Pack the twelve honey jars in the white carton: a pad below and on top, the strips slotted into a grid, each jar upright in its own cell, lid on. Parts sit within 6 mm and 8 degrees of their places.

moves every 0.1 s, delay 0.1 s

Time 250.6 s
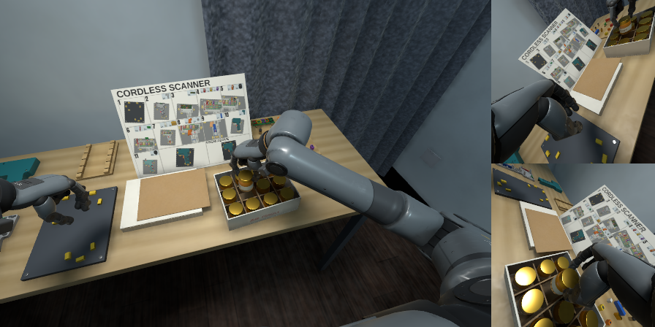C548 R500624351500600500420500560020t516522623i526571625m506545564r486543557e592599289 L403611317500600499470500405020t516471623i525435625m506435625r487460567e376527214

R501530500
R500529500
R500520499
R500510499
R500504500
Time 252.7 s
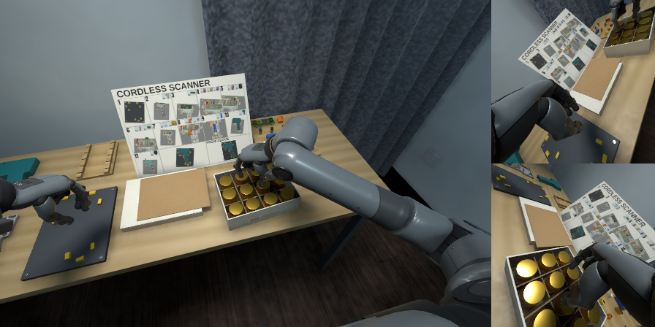C548 R507621350500600500422500562030t517514623i526578624m506543572r487541563e599595285 L403611317500600499470500405020t516471623i525435625m506435625r487460567e377527214

R549478500499505500500
R552483500500505500500m500500501
R553487500500506500500
R552492499499506500500
R549497499500505500500e513495470
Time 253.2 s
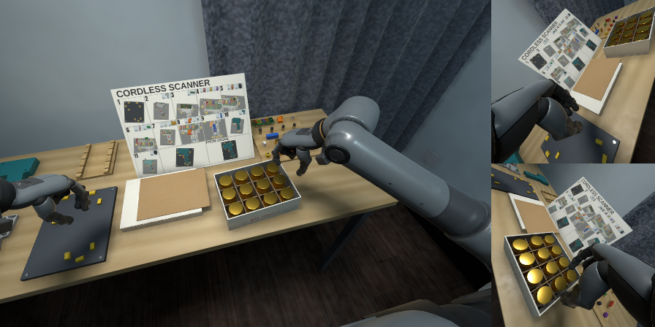C548 R532612350500600500428500569029t517515623i526578624m506544574r487540566e611589273 L403611317500600500470500405020t516471623i525435625m506435625r487460567e376527214

R537500500500504499500
R523502500
R510502501
R502501501500501500500
hold
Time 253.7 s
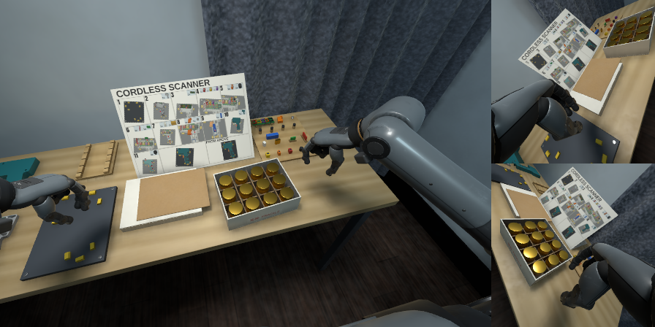C548 R549611350500600500432500573029t517515623i526578624m506544575r487540566e615587263 L403611317500600500470500405020t516471623i525435625m506435625r487460567e376527214

hold
B499500499
B495500490
B488500472
R502499498 L501499499 B480501453
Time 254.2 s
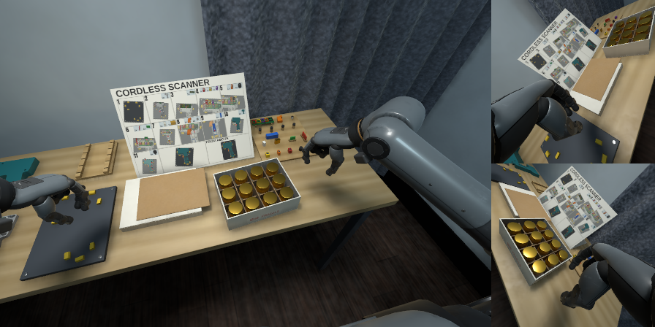C548 R549611350500600500432500574029t517515623i526578624m506544575r487540566e615587262 L403611317500600499470499405020t516471623i525435625m506435625r487460567e377526213

L503498499 B475501442
R503499497 B474501442
B476501449
B482501462
B491500481
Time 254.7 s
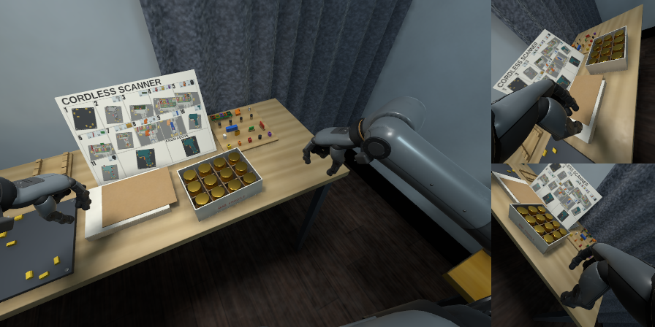C548 R549611350500600500432500574029t517515623i526578624m506544575r487540566e615587261 L403611317500600500470500404020t516471623i525435625m506435625r487460567e376527216

R498501502 L498501501
L498501501
hold
L500500499
R500499499
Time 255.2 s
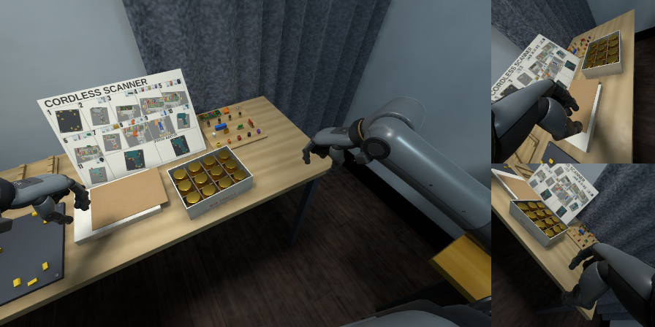C548 R549611350500600500432500574029t517515623i526578624m506544575r487540566e615587262 L403611317500600499470499405020t516471623i525435625m506435625r487460567e377526213

hold
hold
L502502503502498500500t501501500i500499500m500499500
L505503505504496500500t501506500i501494500m500494500
L511505509506493499500t500507500m500493500
